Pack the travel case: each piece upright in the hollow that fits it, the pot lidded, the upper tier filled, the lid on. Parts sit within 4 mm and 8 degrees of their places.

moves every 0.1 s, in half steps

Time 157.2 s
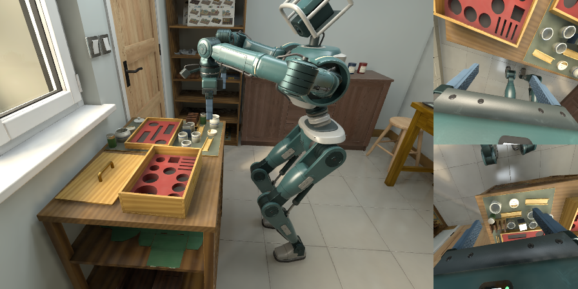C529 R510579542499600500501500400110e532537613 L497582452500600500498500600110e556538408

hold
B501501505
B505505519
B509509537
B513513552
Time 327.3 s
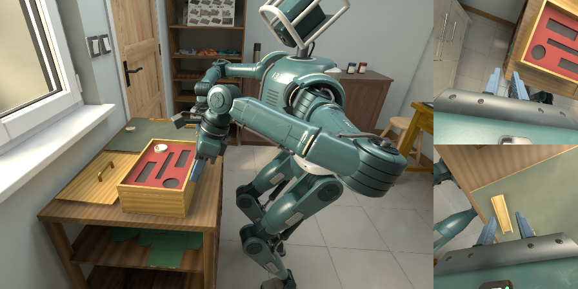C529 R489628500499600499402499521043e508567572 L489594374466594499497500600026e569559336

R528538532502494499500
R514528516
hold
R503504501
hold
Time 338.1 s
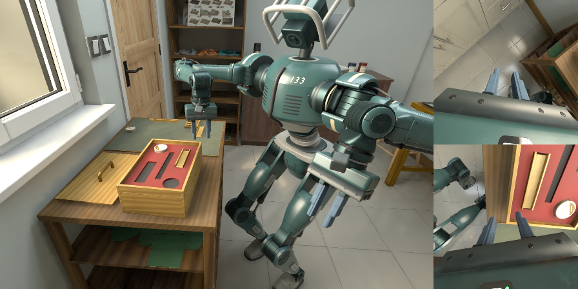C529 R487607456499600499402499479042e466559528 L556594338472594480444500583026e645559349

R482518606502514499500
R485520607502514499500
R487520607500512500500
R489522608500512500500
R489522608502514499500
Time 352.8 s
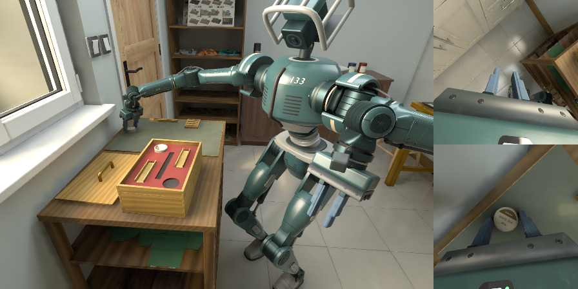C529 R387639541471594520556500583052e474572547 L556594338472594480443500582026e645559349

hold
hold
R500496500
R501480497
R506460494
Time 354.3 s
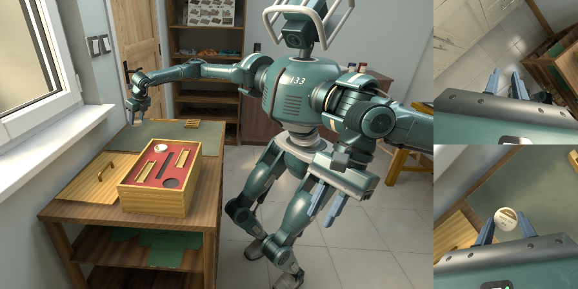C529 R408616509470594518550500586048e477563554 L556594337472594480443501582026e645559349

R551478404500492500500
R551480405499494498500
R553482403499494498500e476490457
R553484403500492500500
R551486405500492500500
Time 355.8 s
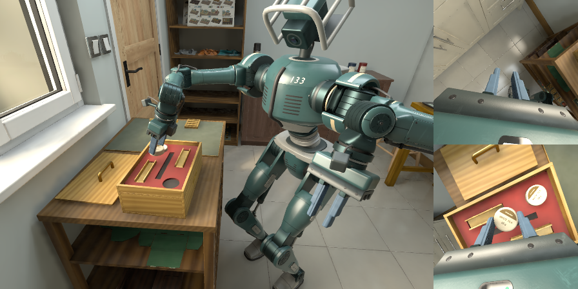C529 R451607428467594510531501595048e466561500 L556594337472594480443501582026e645559349

R553506403500494500500e522502407
R553508403500496500500e530506405
R552512407498496501500e535502407
R543520423
R532524440
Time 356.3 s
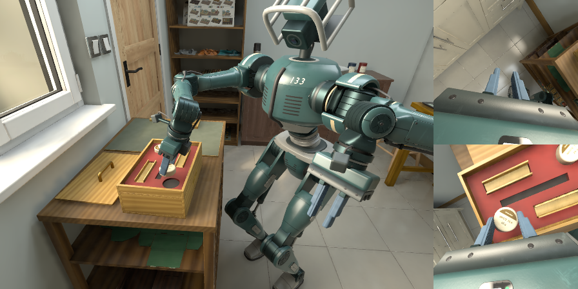C529 R464610404466594509528501596048e474562475 L556594337472594480443501582026e645559349

R518530466
R506532487
R501520497
hold
hold
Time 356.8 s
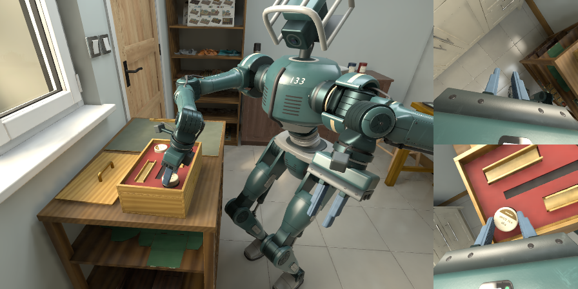C529 R466616401466594509528501596048e476565471 L556594337472594480443500582026e644559349

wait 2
R501500502
R503500501
R503504501
R500508500
R500510500
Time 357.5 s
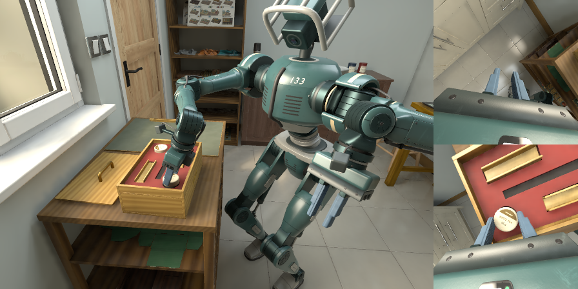C529 R466616401466594509528501596048e476566471 L556594337472594480443500582026e645559349

R500510500
R500510500
R500510500
hold
R500500500
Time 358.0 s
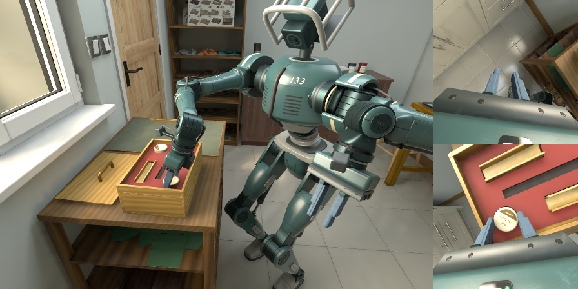C529 R466619401466594509528501596048e476567471 L556594337472594480443500582026e645559349

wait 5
R500500500500500500510
R500500500502500499508
hold
hold
hold
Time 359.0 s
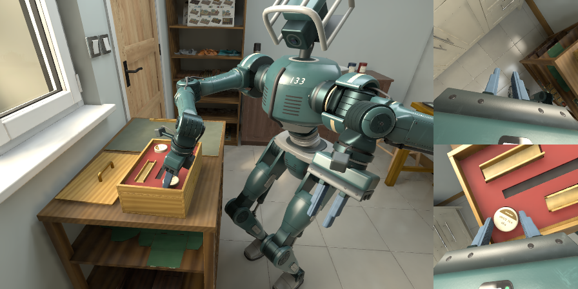C529 R466619401467594510528500596056e477567471 L556594337472594480443500582026e645559349

R500488500
R500470500
R498462513
R495466534498500501497
R490476561499500498500
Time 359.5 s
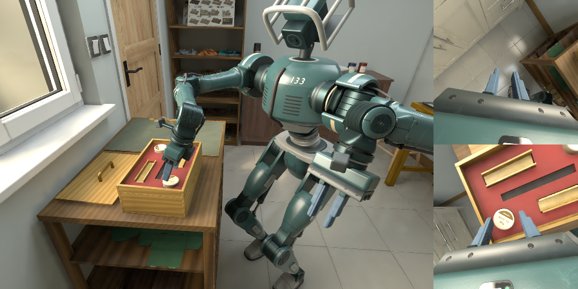C529 R466612405466594509528501596053e474563474 L556594337472594480443500582026e645559349

R486484586501498496496e461480582
R485492601e461478601
R485496607501498496496e468488607
R486500609500498494500e476498612
R486502609499496492495
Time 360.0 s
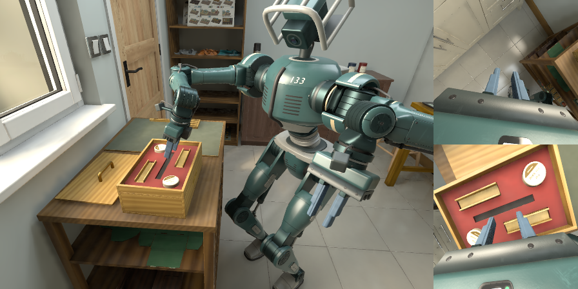C529 R462609431469595507526501597045e465560501 L556594337472594480443500583026e645559349

R486504609499496492500
R486506609499496492496
R485508607499496492500
R487508607501496491496
R487508607501496491500
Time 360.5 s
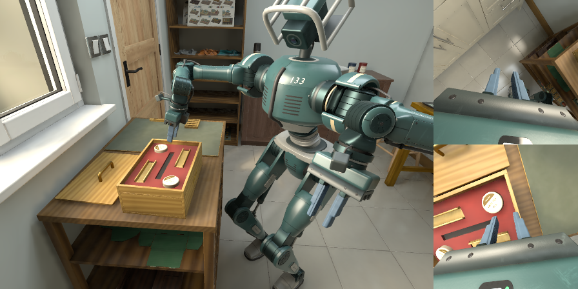C529 R458611461476597505522501598032e468562534 L556594338472594480444500583026e645559349

R485508607499496492496
R485510607499496492500
R487510607499496492500
R487510607499496492500
R485512607499496492500
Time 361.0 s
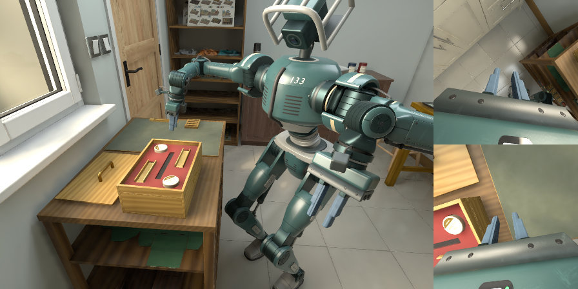C529 R454613491483598503518500598028e483562562 L556594337472594480443500583026e645559349

R485514607499496492500
R486514605499496492497
R486514605500496494500
R484514605500496494500
R485516607499496492500e558496537
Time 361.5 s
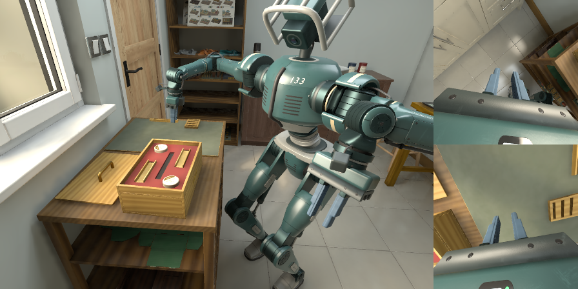C529 R450617521490599501514500599025e503559578 L556594337472594480443500582026e645559349

R487518607499496492500e553500530
R484520605500496494500e542502521
R484522605500496494500
R486524605500496494500
R486526605501498496500
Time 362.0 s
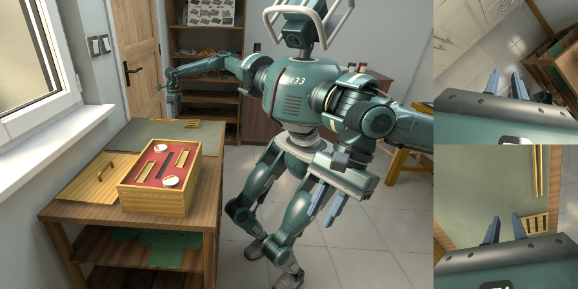C529 R446623550497600500510500600025e514558584 L556594337472594480443500582026e645559349

R484530599501498497500
R486536592501498497500
R489536572
R496532542
R498522518
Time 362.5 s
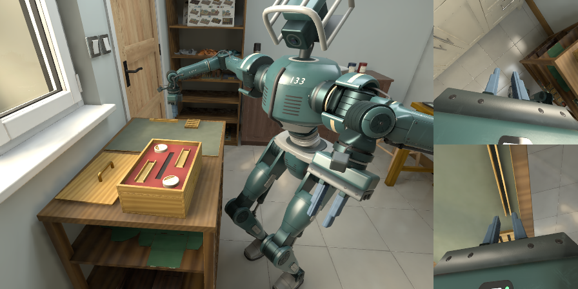C529 R443632571499600500509500600025e515558584 L556594338472594480443500582026e645559349

hold
hold
hold
hold
R500516500
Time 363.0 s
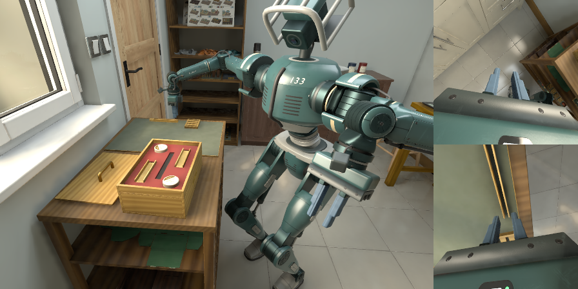C529 R443634572499600501509499600025e515558584 L556594337472594480443500582026e645559349

R500530500
R500532500
R498526501
R500516500
hold
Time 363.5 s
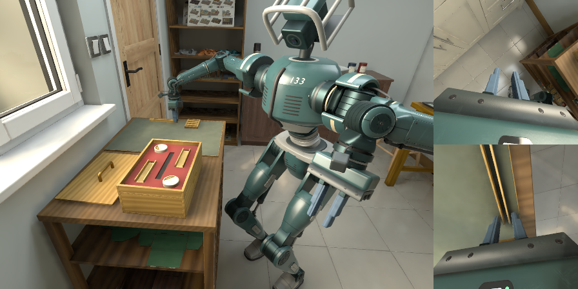C529 R443640572499600501509499600025e513558583 L556594338472594480443500582026e645559349

hold
R500500500500500500483
hold
hold
hold
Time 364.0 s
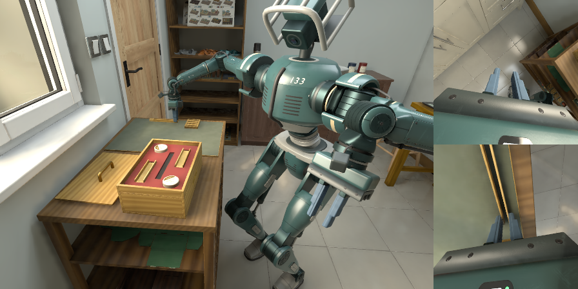C529 R443640572499600501509499600015e513558583 L556594338472594480443500582026e645559349

R500496500
R499480498e506508504
R502460493
R504446469498496501500
R508440444499490498500
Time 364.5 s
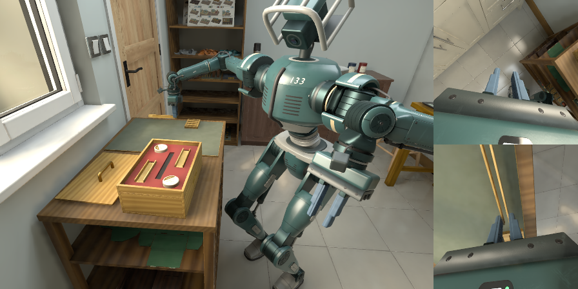C529 R444631567499600500506500600015e515558584 L556594338472594480443501582026e644559349

R511444422499480498500
R512452409500472500500
R512460407500468500500
R511468411499466498500
R512472413499464498500
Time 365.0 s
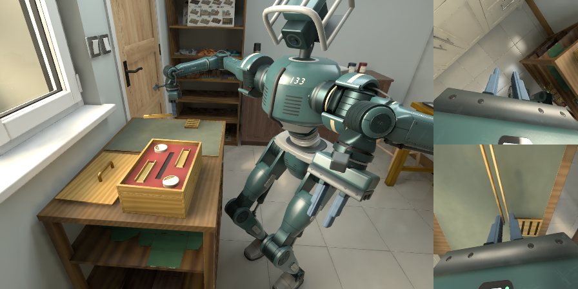C529 R447619543499600500479499598015e512558583 L556594337472594480443501582026e644559349

R512476413500462500500
R511478411500462500500
R511478411499464498500
R511480411497464499500
R511482411498464501500
